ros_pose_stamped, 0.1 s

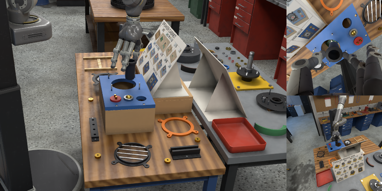R 369 -438 1086, -2 1 -100, -93 -37 2, 49, tips 0 -38 176, 30 106 172, 0 35 178, -30 95 176. Base. Camera -520 -1633 1694, 56 68 -47, 79 -61 5
pose: {position: {x: 0.3690, y: -0.4384, z: 1.0862}, orientation: {x: 0.826, y: -0.563, z: -0.012, w: 0.003}}
gripper: {position: 0.0491}
thumb: {thumb_x: 0.0000, thumb_y: -0.0379, thumb_z: 0.1756}
index: {index_x: 0.0303, index_y: 0.1058, index_z: 0.1717}
middle: {middle_x: 0.0000, middle_y: 0.0345, middle_z: 0.1777}
ring: {ring_x: -0.0303, ring_y: 0.0949, ring_z: 0.1764}
base: {forward: 0.0000, left: 0.0000, turn_left: 0.000}

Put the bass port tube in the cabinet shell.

pose: {position: {x: 0.3557, y: -0.4995, z: 1.0780}, orientation: {x: 0.831, y: -0.556, z: -0.008, w: 0.005}}
gripper: {position: 0.0342}
thumb: {thumb_x: 0.0000, thumb_y: -0.0215, thumb_z: 0.1717}
index: {index_x: 0.0303, index_y: 0.1055, index_z: 0.1718}
middle: {middle_x: 0.0000, middle_y: 0.0114, middle_z: 0.1709}
ring: {ring_x: -0.0303, ring_y: 0.0946, ring_z: 0.1766}
